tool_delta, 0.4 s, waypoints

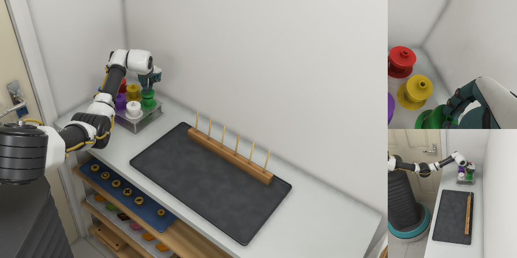R -140 834 1133, 2 100 2, 15 -3 99, 6, tips 15 37 124, 24 58 125, 6 58 125, -10 43 56, -22 42 51. Base. Camera 1815, 3 67 74, 100 -5 0

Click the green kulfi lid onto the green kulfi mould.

R500499521501500500494t500511496i499495498m500494497r500499500l500500500 B500500500
